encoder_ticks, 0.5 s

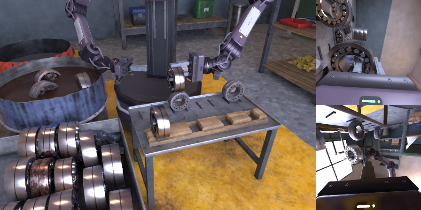R joints -5 40 -44 91 -40 40 -1, 279 -3 465, 8 100 0, -100 8 -1, 0. L joints -12 59 -39 100 1 44 -58, 384 143 513, 47 -88 0, 1 0 100, 29. Torso joints 404. Base. Camera 1224 264 872, -83 -18 -52, -21 98 -1
1991,2507,1551,3084,1595,2502,2038,0,1907,2723,1602,3182,2054,2553,1384,29,404,0,0,2048

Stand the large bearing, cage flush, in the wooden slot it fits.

1766,2457,1659,3146,1802,2469,2036,0,2108,2656,1559,2920,1944,2688,1399,0,404,0,0,2048
